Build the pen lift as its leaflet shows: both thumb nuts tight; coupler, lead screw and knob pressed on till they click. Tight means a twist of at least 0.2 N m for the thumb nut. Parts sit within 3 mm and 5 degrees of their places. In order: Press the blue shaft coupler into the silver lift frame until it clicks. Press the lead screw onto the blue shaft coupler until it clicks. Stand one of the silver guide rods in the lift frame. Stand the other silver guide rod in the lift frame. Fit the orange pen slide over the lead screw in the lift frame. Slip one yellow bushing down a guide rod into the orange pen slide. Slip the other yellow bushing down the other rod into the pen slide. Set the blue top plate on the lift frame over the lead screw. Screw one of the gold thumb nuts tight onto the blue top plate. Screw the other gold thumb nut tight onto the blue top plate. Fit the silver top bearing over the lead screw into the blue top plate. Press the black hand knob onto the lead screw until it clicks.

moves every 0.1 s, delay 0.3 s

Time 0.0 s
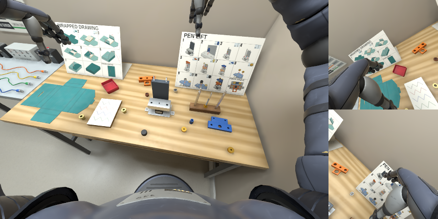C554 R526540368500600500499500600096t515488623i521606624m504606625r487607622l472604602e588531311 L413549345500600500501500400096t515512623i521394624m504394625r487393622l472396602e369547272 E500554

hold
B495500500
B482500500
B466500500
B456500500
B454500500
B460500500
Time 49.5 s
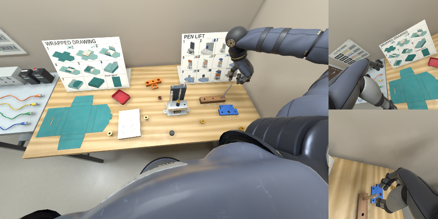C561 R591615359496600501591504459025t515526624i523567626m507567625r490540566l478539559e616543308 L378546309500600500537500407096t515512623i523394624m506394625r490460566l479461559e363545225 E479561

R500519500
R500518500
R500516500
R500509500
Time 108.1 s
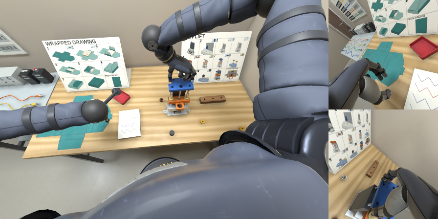C561 R517602348502600496600498509074t515502625i524591625m507591625r490543556l478542551e562524337 L427628310500600500585500447030t515476624i524430625m506431625r490460567l479461560e377560264 E479561

R500512500
R500514501
R500515500
R500509500
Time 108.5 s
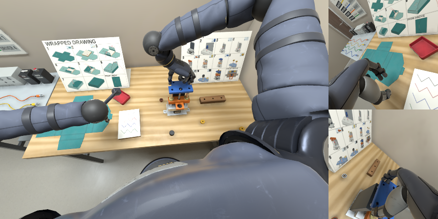C561 R517607348502600496600498509074t515502625i524591625m507591625r490543556l478542551e561527337 L426628310500600500585500447030t515476624i524430625m506431625r490460567l479461560e377560263 E479561

R500503500
hold
hold
Rt502528498i499486500m499486498
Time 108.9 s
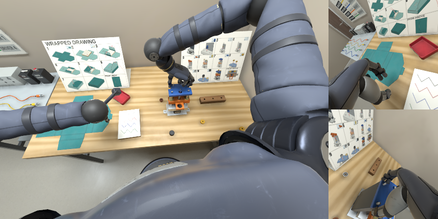C561 R517612348502600496600498509074t515502625i524591625m507591625r490543556l478542551e560530338 L426628310500600500585500447030t515476624i524430625m506431625r490460567l479461560e377560263 E479561

Rt500510501i500495501m500495500
Rt500499500i500501500m500501500
Rt500498500i500502500m500502500
Rt500497500i500503500m500503500
R500498500t500497500i500504500m500504500
R502485498500502500500t500495500i500506500m500506500r500498504l500499501
R506472495500505500500l501498505
R515477488500515499500r500498507l500499504
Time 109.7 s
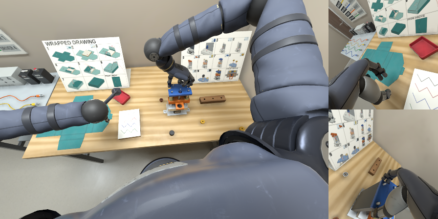C561 R517612348502600496600498509080t515499625i524594625m507594625r490543556l478542551e560530338 L426628310500600500585500447030t515476624i524430625m506431625r490460567l479461560e377560264 E479561

R524488481500524499500r500500504l500499503e522494494
R528495479500527499500r500500502l500500502e527497493
R529498479500528499500r500500502e529502492
R529500478500528499500l500500502e532504490
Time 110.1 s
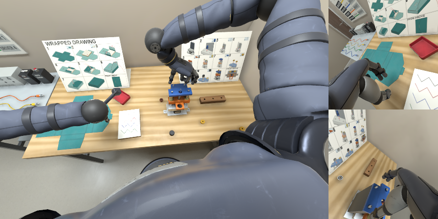C560 R521604345502600496600498498091t515494625i524600625m507599625r490541560l479540555e565526337 L427628310500600500585500447030t515476624i524430625m506431625r490460567l479461560e377560264 E479561

R528500478500528499500r500500502
R528502478500528498500r500500502l500500502
R527506479499528498500
R524521481499528499500r500499501l501500501
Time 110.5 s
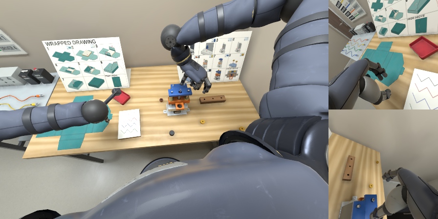C561 R533603336501600496590497457091t515494625i524600625m507600625r490541564l478540557e578526333 L426628310500600500585500447030t515476624i524430625m506431625r490460567l479461560e377560263 E479561

R521538483499528499500
R518550486499526499500e525535489
R515557489500524499500e523544489
R515559489500524499500e518540489
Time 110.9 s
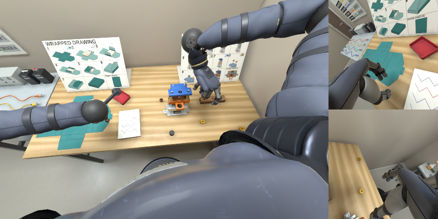C560 R545607327501600495563495423091t515494625i524600625m507600625r490541566l478540559e594531326 L426628310500600500585500447030t515476624i524430625m506431625r490460567l479461560e377560264 E479561

R514557489500522499500e513528489
R510549492500516500500e507524493
R506537496500511500500e503520496
R503520498
